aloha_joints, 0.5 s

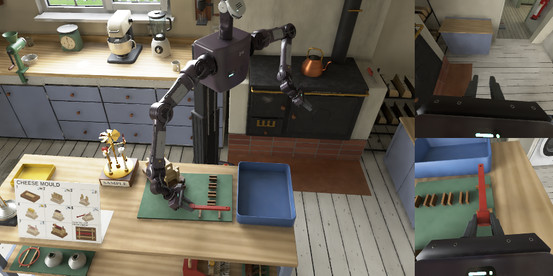R joints 24 73 -91 47 22 53 -111, 394 -576 68, 53 48 -69, 67 -74 0, 27. L joints 21 87 -78 124 23 -62 -81, 422 417 188, 62 44 -65, 57 -82 -1, 26. Torso joints 888. Base. Camera 1194 -1201 1409, -55 52 -66, 70 72 -2
[0.369, 1.514, -1.362, 2.163, 0.394, -1.078, -1.421, 0.23, 0.427, 1.267, -1.587, 0.822, 0.389, 0.926, -1.945, 0.25, 0.888, 0.000, 0.000, 0.000]

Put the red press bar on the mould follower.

[0.433, 1.373, -1.363, 2.212, 0.463, -0.993, -1.789, 0.23, 0.821, 1.686, -1.696, 1.443, -0.041, 0.748, -2.166, 0.00, 0.888, 0.000, 0.000, 0.000]
